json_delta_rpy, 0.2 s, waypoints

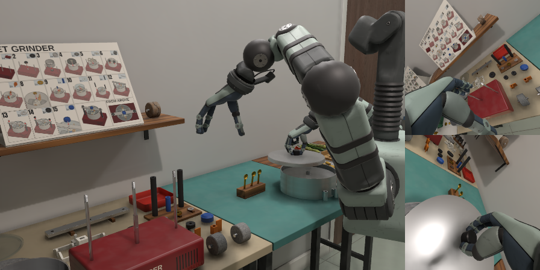R 378 -453 145, 0 -1 -100, 95 31 0, 21, tips 13 23 104, 20 56 105, 5 57 105, -8 36 47. L 401 210 370, 0 0 -100, -100 0 0, 81, tips 13 10 103, 18 -89 104, 3 -89 105, -11 -90 102. Base. Camera 22 1045 573, 45 -86 -23, -89 -45 -2

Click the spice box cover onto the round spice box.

{"right": {"position": {"x": -33.2, "y": 12.2, "z": -12.0}, "rotation": {"roll": 0.4, "pitch": 0.4, "yaw": 3.4}, "grip": 0.08, "thumb": {"thumb_x": 0.0, "thumb_y": 14.0, "thumb_z": -4.0}, "index": {"index_x": -1.1, "index_y": -7.2, "index_z": -1.9}, "middle": {"middle_x": -0.2, "middle_y": -8.3, "middle_z": -3.0}, "ring": {"ring_x": 0.0, "ring_y": 1.0, "ring_z": -1.0}}, "left": {"position": {"x": 0.2, "y": 0.5, "z": -0.2}, "rotation": {"roll": 0.0, "pitch": -0.1, "yaw": 0.0}}}
